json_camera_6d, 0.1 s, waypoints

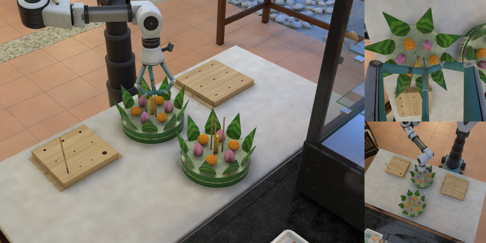R -96 -80 1603, 2 84 54, 21 53 -82, 0, tips 0 -5 167, 6 4 167, -5 4 167. Base. Camera 1056, -1 -78 -62
{"arm": {"position": [-0.096, -0.080, 1.603], "rotation": [0.977, -0.134, 0.164, 0.210, 0.526, -0.824], "gripper": 0.000, "thumb": [0.000, -0.005, 0.167], "index": [0.006, 0.004, 0.167], "middle": [-0.005, 0.004, 0.167]}, "base": [0.000, 0.000, 0.000]}

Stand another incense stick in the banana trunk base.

{"arm": {"position": [-0.096, -0.072, 1.609], "rotation": [0.977, -0.127, 0.169, 0.211, 0.516, -0.831], "gripper": 0.000, "thumb": [0.000, -0.002, 0.165], "index": [-0.001, -0.001, 0.162], "middle": [0.003, 0.001, 0.163]}, "base": [0.000, 0.000, 0.000]}
